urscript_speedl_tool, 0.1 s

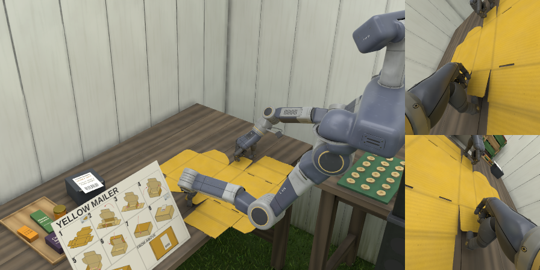R 187 1090 1671, -14 99 -2, -86 -13 -49, 30, tips 15 15 108, 16 77 108, 6 44 75, -10 40 66, -22 39 59. L -38 1089 1399, -11 98 15, -10 14 -99, 30, tips 14 -15 107, 16 -78 108, 6 -44 74, -10 -40 66, -21 -39 60. Base. Camera 1904, 0 50 87, 100 0 0

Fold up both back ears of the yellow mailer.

speedl(in_tool([0.027, 0.074, -0.113, 0.00, 0.00, 0.00]), a=5) # right
rq_move(183) # right
set_thumb([0.000, 0.000, 0.000]) # right
set_index([0.000, 0.000, 0.000]) # right
set_middle([0.000, 0.000, 0.000]) # right
set_ring([0.000, 0.000, 0.000]) # right
set_little([0.000, 0.000, 0.000]) # right
speedl(in_tool([0.026, -0.073, -0.108, 0.00, 0.00, 0.00]), a=5) # left
rq_move(181) # left
set_thumb([0.000, 0.000, 0.000]) # left
set_index([0.000, 0.000, 0.000]) # left
set_middle([0.000, 0.000, 0.000]) # left
set_ring([0.000, 0.000, 0.000]) # left
set_little([0.000, 0.000, 0.000]) # left
set_base([0.000, 0.000, 0.00])
